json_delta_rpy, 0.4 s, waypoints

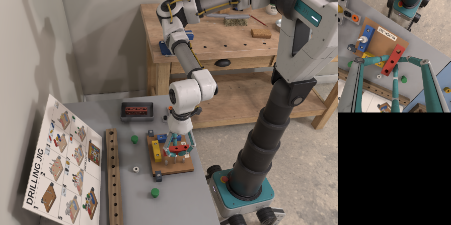R 433 59 104, 0 -2 -100, 8 100 -2, 22, tips 0 -24 199, 10 9 198, -10 9 198. Camera 660 639 944, -21 -67 -72, -97 25 5

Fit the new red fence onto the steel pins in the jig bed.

{"arm": {"position": {"x": 1.1, "y": 1.1, "z": -11.3}, "rotation": {"roll": -1.9, "pitch": -0.3, "yaw": -0.1}, "grip": 0.04, "thumb": {"thumb_x": 0.0, "thumb_y": 11.8, "thumb_z": -2.8}, "index": {"index_x": -4.0, "index_y": -7.6, "index_z": -2.0}, "middle": {"middle_x": 4.6, "middle_y": -8.0, "middle_z": -2.7}}}
